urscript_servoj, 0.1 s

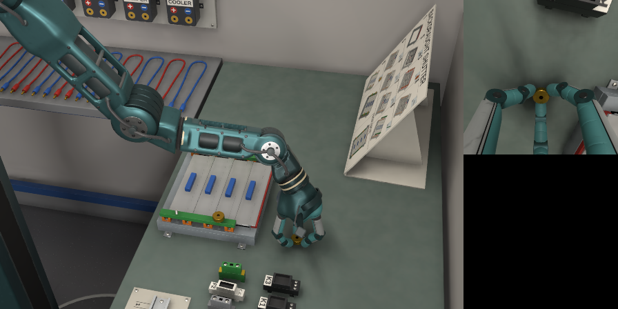R joints 13 27 53 -25 -47 -139, 563 -142 18, 0 0 -100, -74 67 0, 20, tips 0 -18 152, 16 10 152, -16 9 152. Torso joints 829. Base. Camera 329 -986 1022, 9 75 -66, 99 -15 -4
servoj([0.2190, 0.4789, 0.9286, -0.4408, -0.8279, -2.4199])
rq_move(220)
set_thumb([0.000, -0.018, 0.152])
set_index([0.016, 0.010, 0.152])
set_middle([-0.016, 0.009, 0.152])
set_torso([0.829])
set_base([0.000, 0.000, 0.0000])

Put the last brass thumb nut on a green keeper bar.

servoj([0.2211, 0.4521, 1.0788, -0.3984, -0.9382, -2.4867])
rq_move(246)
set_thumb([0.000, -0.009, 0.147])
set_index([0.004, 0.002, 0.145])
set_middle([-0.004, 0.002, 0.145])
set_base([0.000, 0.000, 0.0003])
